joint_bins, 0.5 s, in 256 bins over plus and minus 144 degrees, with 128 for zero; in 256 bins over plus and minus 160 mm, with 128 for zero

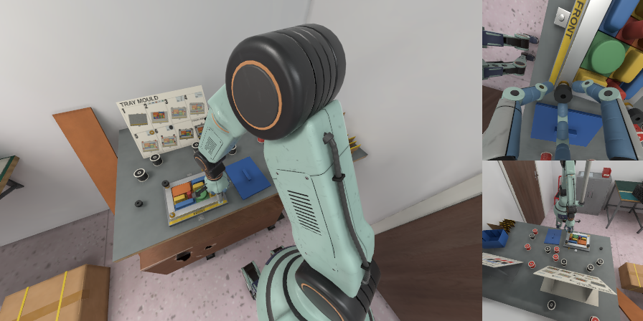R joints -19 22 123 -6 28 35, 363 131 889, -1 -1 -100, 98 -19 -1, 35, tips 0 -25 146, 22 13 146, -22 13 146. Torso joints 278. Base. Head -25 52. Camera 40 178 1521, 56 -26 -79, -42 -91 0

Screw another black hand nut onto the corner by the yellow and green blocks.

128 128 128 128 127 72 62 128 128 128 128 128 128 128 128 128 128 128 128 128 128 128
